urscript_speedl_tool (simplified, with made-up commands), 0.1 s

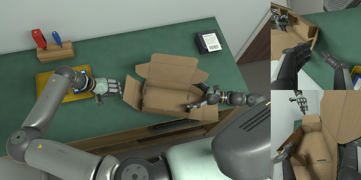R 275 1109 479, -98 10 17, 17 5 98, 116, tips 0 -68 145, 23 66 146, 0 66 147, -23 67 146. L -94 1026 450, 62 78 10, -76 63 -17, 25, tips 0 22 145, 23 -21 146, 0 -20 147, -23 -21 146. Base. Camera 2004, 0 91 41, 100 0 0

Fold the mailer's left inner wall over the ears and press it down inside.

right: speedl(in_tool([0.000, 0.000, 0.000, 0.00, 0.00, 0.00]), a=5)
right: rq_move(20)
right: set_thumb([0.000, 0.000, 0.000])
right: set_index([0.000, 0.000, 0.000])
right: set_middle([0.000, 0.000, 0.000])
right: set_ring([0.000, 0.000, 0.000])
left: speedl(in_tool([-0.117, 0.083, 0.108, 0.10, -0.08, 0.69]), a=5)
left: rq_move(204)
left: set_thumb([0.000, 0.000, 0.000])
left: set_index([0.000, 0.000, 0.000])
left: set_middle([0.000, 0.000, 0.000])
left: set_ring([0.000, 0.000, 0.000])
set_base([0.000, 0.000, 0.00])
